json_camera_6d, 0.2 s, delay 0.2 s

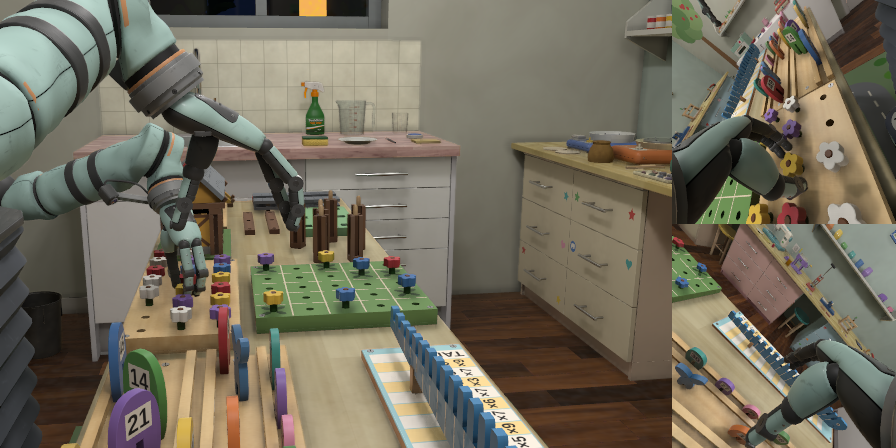R -90 -5 639, 0 98 22, 99 -3 15, 81, tips 13 -10 103, 18 89 104, 3 90 105. L -215 87 1011, 0 97 22, -62 -17 76, 35, tips 12 -15 105, 20 -63 105, 6 -63 105. Base. Camera 334, 0 -98 -22
{"right": {"position": [-0.090, -0.005, 0.639], "rotation": [-0.151, -0.219, 0.964, 0.989, -0.031, 0.148], "gripper": 0.081, "thumb": [0.013, -0.010, 0.103], "index": [0.018, 0.089, 0.104], "middle": [0.003, 0.090, 0.105]}, "left": {"position": [-0.215, 0.087, 1.011], "rotation": [-0.784, 0.140, -0.605, -0.621, -0.173, 0.765], "gripper": 0.035, "thumb": [0.012, -0.015, 0.105], "index": [0.020, -0.063, 0.105], "middle": [0.006, -0.063, 0.105]}, "base": [0.000, 0.000, 0.000]}

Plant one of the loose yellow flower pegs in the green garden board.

{"right": {"position": [-0.090, -0.005, 0.639], "rotation": [-0.151, -0.219, 0.964, 0.989, -0.030, 0.148], "gripper": 0.081, "thumb": [0.013, -0.010, 0.103], "index": [0.018, 0.089, 0.104], "middle": [0.003, 0.090, 0.105]}, "left": {"position": [-0.214, 0.088, 1.011], "rotation": [-0.784, 0.140, -0.605, -0.621, -0.172, 0.765], "gripper": 0.007, "thumb": [0.013, -0.026, 0.105], "index": [0.020, -0.057, 0.105], "middle": [0.006, -0.056, 0.105]}, "base": [0.000, 0.000, 0.000]}
